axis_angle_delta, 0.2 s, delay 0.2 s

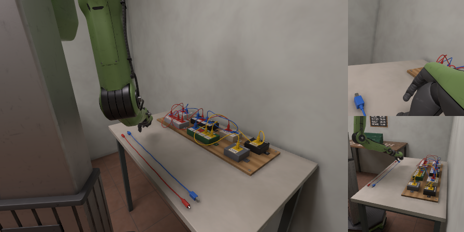R 403 -186 868, 39 26 -89, 88 -38 27, 13, tips 15 27 124, 15 66 125, 6 44 74, -10 40 66. Base. Camera -453 -325 1258, 93 -5 -36, -6 -100 -2

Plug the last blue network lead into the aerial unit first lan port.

position: 3.7 5.7 3.2; rotation: 0.80 0.40 -0.44 16.2; gripper: 1.3; thumb: 0.0 0.0 0.0; index: -0.1 0.1 0.0; middle: 0.0 0.0 0.0; ring: 0.0 0.0 0.0
